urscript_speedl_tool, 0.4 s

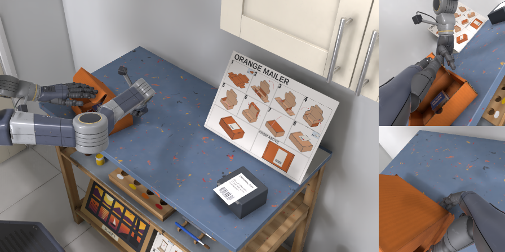R -242 1181 1361, -67 73 9, 50 36 79, 92, tips 15 -7 125, 24 100 125, 6 100 126, -10 40 66, -21 39 60. L -405 1148 1322, 41 91 11, -87 42 -24, 30, tips 56 -104 74, 27 -143 97, 4 -154 102, -18 -143 98, -40 -122 85. Base. Camera 2039, 0 68 74, 100 0 0

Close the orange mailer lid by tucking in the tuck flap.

speedl(in_tool([0.000, 0.000, 0.000, 0.00, 0.00, 0.00]), a=5) # right
rq_move(10) # right
set_thumb([0.000, 0.000, 0.000]) # right
set_index([0.000, 0.000, 0.000]) # right
set_middle([0.000, 0.000, 0.000]) # right
set_ring([0.000, 0.000, 0.000]) # right
set_little([0.000, 0.000, 0.000]) # right
speedl(in_tool([0.012, 0.046, 0.017, -0.08, 0.01, 0.00]), a=5) # left
rq_move(182) # left
set_thumb([0.000, 0.000, 0.000]) # left
set_index([0.000, 0.000, 0.000]) # left
set_middle([0.000, 0.000, 0.000]) # left
set_ring([0.000, 0.000, 0.000]) # left
set_little([0.000, 0.000, 0.003]) # left
set_base([0.000, 0.000, 0.000])
